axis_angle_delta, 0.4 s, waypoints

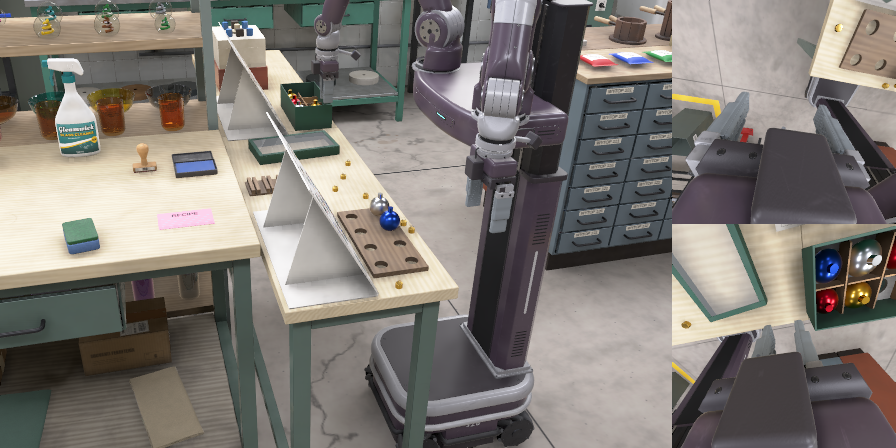R 291 -474 126, 0 -2 -100, 0 -100 2, 30. L 239 498 226, 0 0 -100, 0 -100 0, 94. Base. Camera 827 1525 841, -24 -84 -49, -96 26 2

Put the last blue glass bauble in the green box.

right position: 0.2 15.3 -0.8; rotation: 1.00 -0.06 0.02 0.6
left position: 0.0 0.0 0.0; rotation: -0.99 -0.11 -0.02 0.1
base: 0.0 0.0 0.0
